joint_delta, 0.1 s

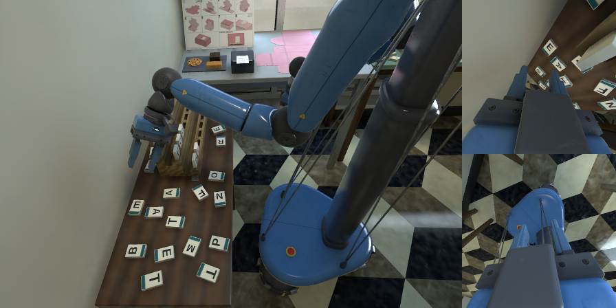R joints -6 -40 114 0 -70 35, 186 -205 804, 7 1 -100, -48 -87 -4, 44. L joints -7 10 97 -38 -92 -52, 553 293 990, 28 59 -76, -71 -41 -58, 44. Torso joints 787. Base. Camera 193 660 1489, 19 -65 -73, -97 -23 -5

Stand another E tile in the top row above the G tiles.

R499500500500500501500 L550595339546469319500 B500500500
